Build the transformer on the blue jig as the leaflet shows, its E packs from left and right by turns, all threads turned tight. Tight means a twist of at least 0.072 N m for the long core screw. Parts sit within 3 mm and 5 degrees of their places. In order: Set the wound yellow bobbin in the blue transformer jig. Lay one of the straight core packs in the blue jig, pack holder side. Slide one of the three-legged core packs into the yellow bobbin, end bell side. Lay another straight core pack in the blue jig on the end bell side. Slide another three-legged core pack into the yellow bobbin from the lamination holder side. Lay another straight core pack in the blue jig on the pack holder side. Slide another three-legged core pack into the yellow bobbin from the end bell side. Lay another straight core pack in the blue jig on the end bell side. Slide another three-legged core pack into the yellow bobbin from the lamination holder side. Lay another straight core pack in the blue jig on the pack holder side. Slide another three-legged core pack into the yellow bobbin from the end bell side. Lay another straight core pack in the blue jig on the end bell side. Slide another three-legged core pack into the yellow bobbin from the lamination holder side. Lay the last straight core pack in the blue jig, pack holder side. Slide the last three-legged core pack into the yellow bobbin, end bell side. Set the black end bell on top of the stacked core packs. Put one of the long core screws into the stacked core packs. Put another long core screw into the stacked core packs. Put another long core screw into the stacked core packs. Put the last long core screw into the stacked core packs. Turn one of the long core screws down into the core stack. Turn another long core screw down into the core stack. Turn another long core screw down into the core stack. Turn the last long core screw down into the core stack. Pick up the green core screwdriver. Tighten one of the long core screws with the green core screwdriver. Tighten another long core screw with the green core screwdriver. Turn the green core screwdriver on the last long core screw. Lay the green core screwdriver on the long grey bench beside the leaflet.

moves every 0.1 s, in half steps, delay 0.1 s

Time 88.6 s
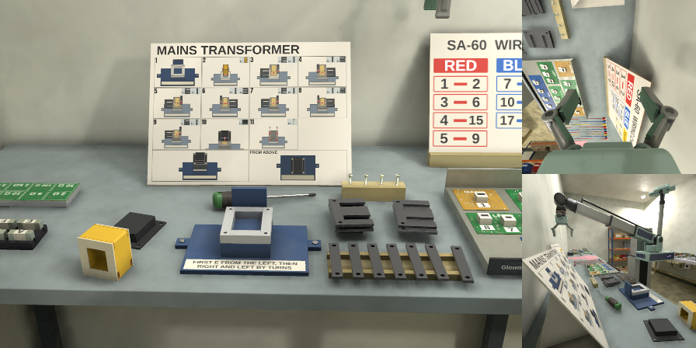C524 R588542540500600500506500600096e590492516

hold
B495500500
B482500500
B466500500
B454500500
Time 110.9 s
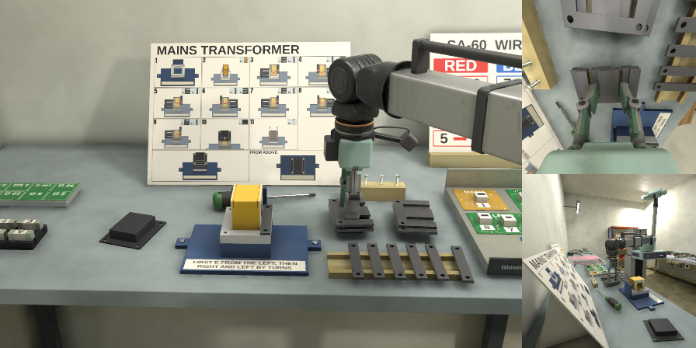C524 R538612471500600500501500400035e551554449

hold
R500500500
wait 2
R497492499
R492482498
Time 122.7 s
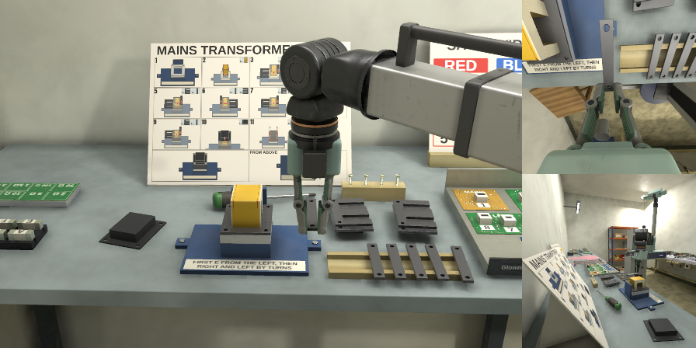C524 R515597433500600500600500494015e532541415

R369470544
R384488538
R402504533
R429524525
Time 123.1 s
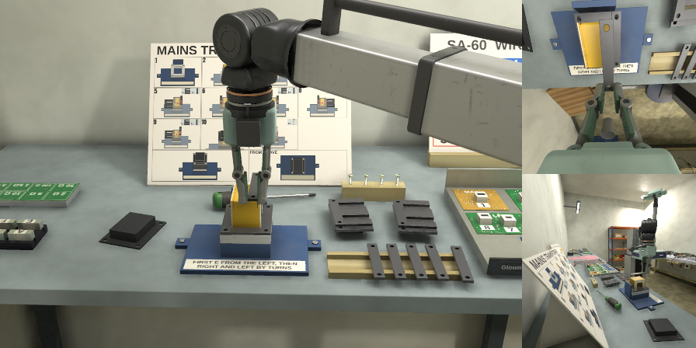C524 R492590441501600500600499494015e508535425

R452542517
R474558507
R489566504
R498558501
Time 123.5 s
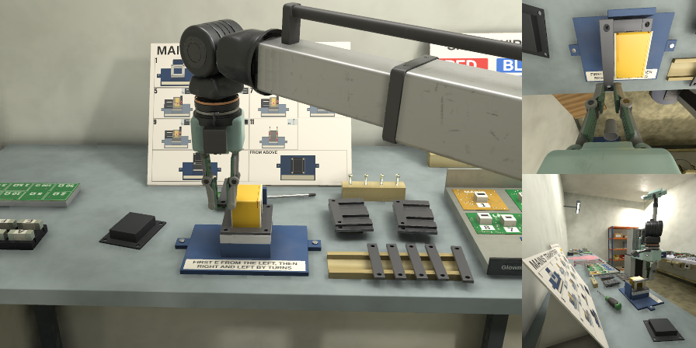C524 R484597444500600500600500494015e502542427

R500544500
hold
R500512500
hold
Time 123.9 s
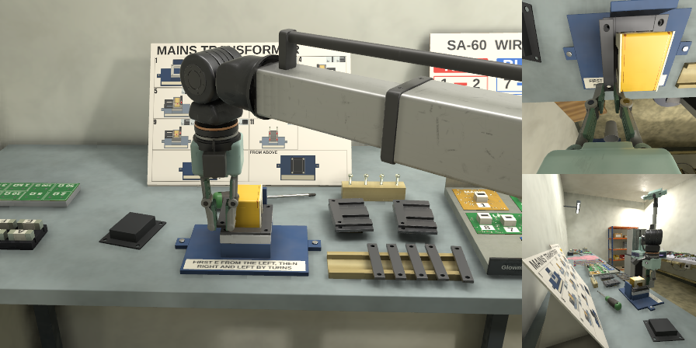C524 R484604444500600500600500494015e502547427

hold
hold
hold
R504502503
R506504503500498500500
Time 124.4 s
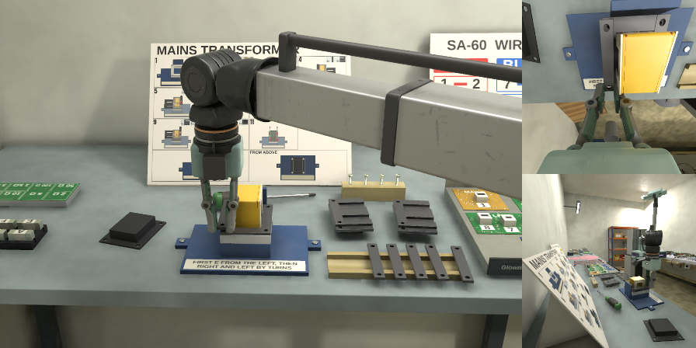C524 R484604444500600500600500494015e502547427

R506506503
R505506502
R503506501
hold
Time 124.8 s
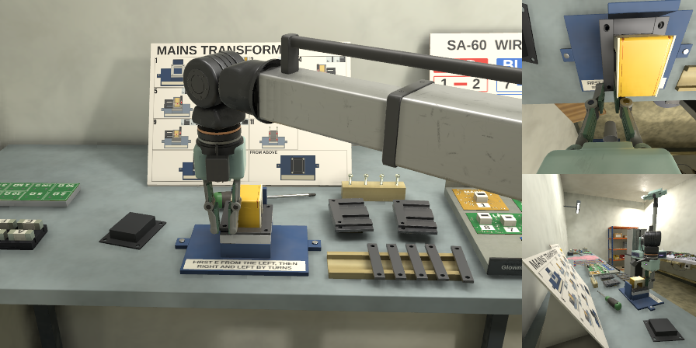C524 R485605444500600500600500494015e503548428

hold
hold
R500500500500500500510
R500500500500500500506
hold
